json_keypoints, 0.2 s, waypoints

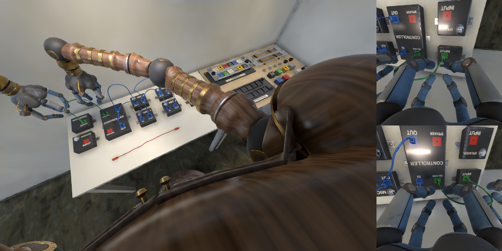R 768 242 182, 1 15 -99, 71 70 11, 35, tips 0 -28 178, 28 0 179, 0 27 179, -27 0 179. L 763 406 185, 1 -24 -97, -72 67 -17, 37, tips 0 29 179, 27 0 179, 0 -28 179, -27 0 179. Base. Camera 96 -26 758, 42 -22 -88, -46 -89 0
{"right": {"points": [767.5, 223.7, 300.4, 748.7, 222.8, 178.7, 788.0, 261.4, 185.0], "thumb": [0.0, -27.7, 178.5], "index": [27.9, -0.3, 178.6], "middle": [-0.3, 27.3, 178.7], "ring": [-27.4, 0.1, 178.8]}, "left": {"points": [762.2, 434.3, 301.7, 742.5, 425.1, 180.2, 783.6, 386.7, 189.9], "thumb": [0.0, 28.6, 179.3], "index": [27.3, -0.2, 178.9], "middle": [0.0, -28.0, 178.5], "ring": [-27.4, -0.1, 179.1]}, "base": [0.0, 0.0, 0.000]}

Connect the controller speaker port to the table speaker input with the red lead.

{"right": {"points": [745.8, 208.4, 334.4, 726.3, 201.7, 213.0, 765.5, 240.5, 217.1], "thumb": [0.0, -27.9, 178.5], "index": [28.0, -0.3, 178.6], "middle": [-0.3, 27.4, 178.7], "ring": [-27.5, 0.1, 178.8]}, "left": {"points": [732.2, 424.0, 332.5, 711.5, 419.8, 211.0, 752.3, 380.9, 218.7], "index": [27.5, -0.2, 178.9], "middle": [0.0, -28.2, 178.5], "ring": [-27.3, -0.1, 179.1]}}
